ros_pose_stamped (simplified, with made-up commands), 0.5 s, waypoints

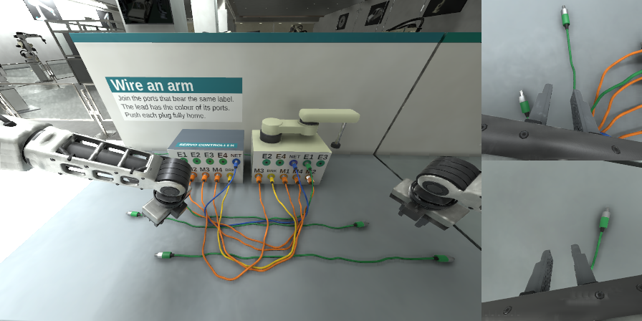R 418 -460 105, 21 -40 -89, -88 -48 1, 29. L 400 235 97, 19 42 -89, 91 -42 0, 28. Base. Head 3 36. Camera 127 4 498, 81 4 -59, 5 -100 0
right_pose: {position: {x: 0.4184, y: -0.4596, z: 0.1053}, orientation: {x: 0.836, y: -0.497, z: 0.198, w: 0.122}}
right_gripper: {position: 0.0286}
left_pose: {position: {x: 0.4003, y: 0.2354, z: 0.0968}, orientation: {x: -0.820, y: -0.522, z: -0.198, w: 0.127}}
left_gripper: {position: 0.0285}
base: {forward: 0.0000, left: 0.0000, turn_left: 0.000}
head: {pan: 0.048, tilt: 0.631}

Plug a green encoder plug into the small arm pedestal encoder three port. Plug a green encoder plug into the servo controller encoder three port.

right_pose: {position: {x: 0.3571, y: -0.5506, z: 0.0491}, orientation: {x: 0.705, y: -0.671, z: 0.166, w: 0.162}}
left_pose: {position: {x: 0.3293, y: 0.2246, z: 0.0510}, orientation: {x: -0.678, y: -0.697, z: -0.162, w: 0.166}}
base: {forward: 0.0001, left: 0.0000, turn_left: 0.000}
